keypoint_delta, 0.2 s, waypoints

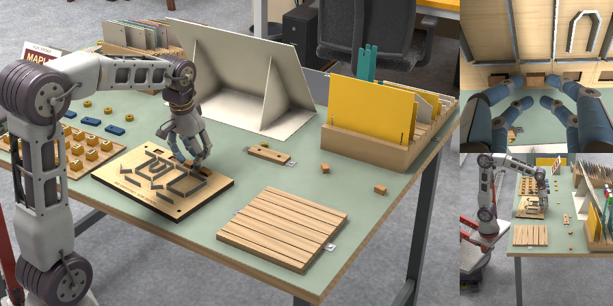R -116 885 1416, 11 99 10, -75 2 66, 33, tips 18 -26 147, 18 22 146, -18 12 146, -18 -12 146. Base. Camera 1758, -1 53 85, 100 3 0

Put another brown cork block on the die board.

R500494500509501492491501508t500498500i500510501m500513501r500487501 B500500500
